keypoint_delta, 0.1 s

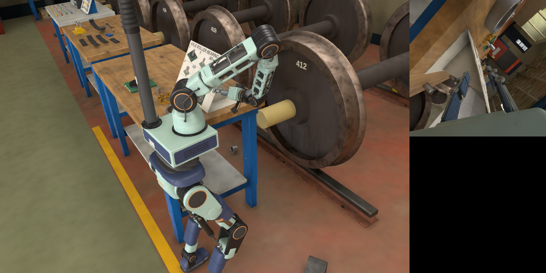R 7 761 1567, -58 22 78, -76 -49 -42, 48. Base. Camera 1730, -5 55 84, 100 9 0

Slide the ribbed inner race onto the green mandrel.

R486504519500501501500501501 B500500500
